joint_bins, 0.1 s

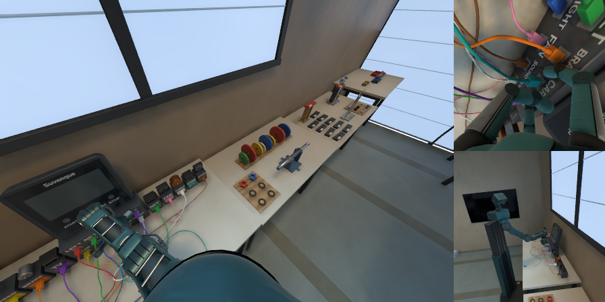R joints -54 39 56 2 -104 22, 430 431 97, 45 25 -86, 72 47 52, 51, tips 0 30 107, 31 18 149, -31 18 148. Torso joints 831. Base. Head -8 45. Camera 107 -14 848, 70 -10 -71, -14 -99 0

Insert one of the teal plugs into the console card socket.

128 128 129 128 128 128 67 128 128 128 125 127 128 134 125 128 128 128 128 128 128 128
